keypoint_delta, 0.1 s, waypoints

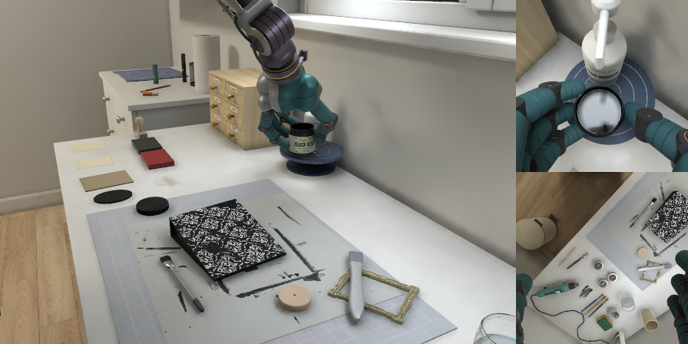R -106 -50 392, 0 100 0, 32 0 95, 202, tips 0 -119 232, 37 116 235, 0 116 235, -37 116 235. L 121 353 1106, 27 79 55, 89 0 -45, 66, tips 0 44 231, 37 -35 232, 0 -49 235, -37 -39 233. Camera 465, 0 39 92, 100 0 0

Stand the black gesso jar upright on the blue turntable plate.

R500500500500500501500499501t500500500 L499505498488498507513499495t500480495i500503499m500521496r500509498
